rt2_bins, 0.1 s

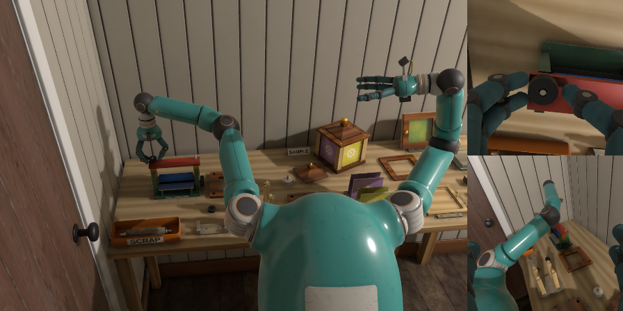R 311 -123 1294, 22 96 -19, 96 -25 -16, 126, tips 0 -75 146, 12 74 147, -12 74 147. L 494 562 942, 1 1 -100, 15 -99 0, 32, tips 0 25 145, 12 -24 146, -12 -24 147. Base. Camera -822 247 1878, 81 1 -58, -1 -100 -3

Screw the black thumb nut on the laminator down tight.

0 128 128 128 128 128 128 0 128 128 128 128 128 128 128 128 128 128 128 128 126 127 172 190 128 128 128 128 128 128 128 128 128 128 128 128
